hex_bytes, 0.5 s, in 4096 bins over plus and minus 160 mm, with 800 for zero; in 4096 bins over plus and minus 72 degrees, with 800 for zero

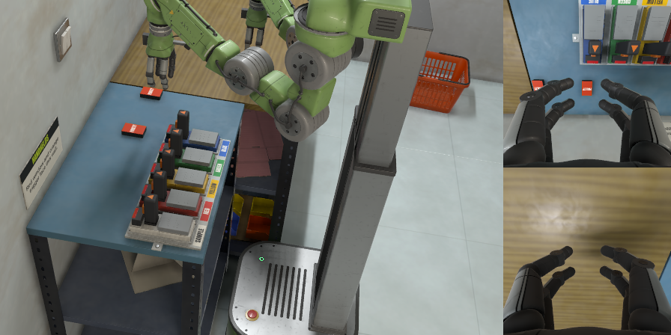R 107 1138 1887, 0 100 0, -13 0 -99, 41, tips 19 -29 146, 18 28 147, -18 28 147, -18 -28 146. L -165 1011 1467, 1 100 0, -16 0 -99, 40, tips 18 28 147, 18 -28 146, -18 -28 147, -18 27 146. Base. Camera 1226, 6 67 74, 100 -9 0

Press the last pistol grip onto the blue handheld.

8058027FD800800800AD68008008008008008008008008008008008007CC7F378D800800800AF7800800800800800800800800800800800800800800800
